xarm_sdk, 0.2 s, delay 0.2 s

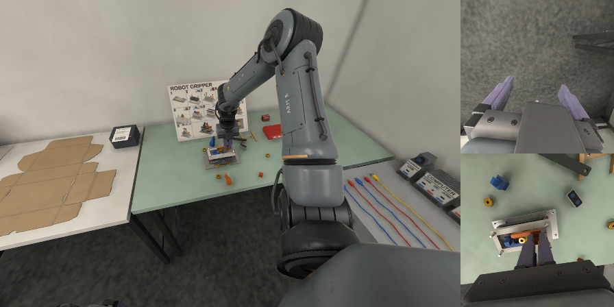R 247 -706 892, 1 -4 -100, -94 -33 0, 11. L 487 -49 775, 0 0 -100, 0 -100 0, 94. Base. Head -84 44. Camera 168 -82 1447, 8 -72 -69, -99 -10 0
right.set_servo_cartesian([246.8, -706.0, 891.7, 179.8, -2.2, -70.5])
right.set_gripper_position(97)
left.set_servo_cartesian([487.3, -48.9, 774.6, -180.0, 0.0, 0.0])
left.set_gripper_position(850)
base.move(0.0, 0.0, 0.0)
head.move(-84.0, 43.9)

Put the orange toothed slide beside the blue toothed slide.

right.set_servo_cartesian([246.6, -706.0, 883.6, 179.8, -2.2, -70.5])
right.set_gripper_position(0)
left.set_servo_cartesian([487.5, -49.1, 774.7, -180.0, 0.0, 0.0])
